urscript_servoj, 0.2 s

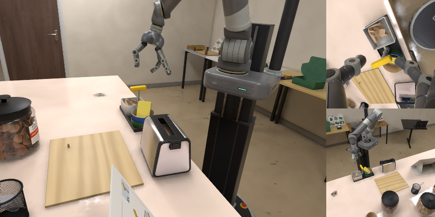R joints -8 32 -93 132 40 59 104, 215 -396 267, 16 -19 -97, -47 85 -24, 59, tips 0 -43 176, 30 121 160, 0 40 178, -30 125 157. Torso joints 915. Base. Camera 1087 339 527, -75 -53 -40, -59 80 6
servoj([-0.1351, 0.5602, -1.6300, 2.3108, 0.6924, 1.0377, 1.8231])
rq_move(156)
set_thumb([0.000, -0.043, 0.176])
set_index([0.030, 0.121, 0.160])
set_middle([0.000, 0.040, 0.178])
set_ring([-0.030, 0.125, 0.157])
set_torso([0.915])
set_base([0.000, 0.000, 0.0000])

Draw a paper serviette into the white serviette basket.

halt
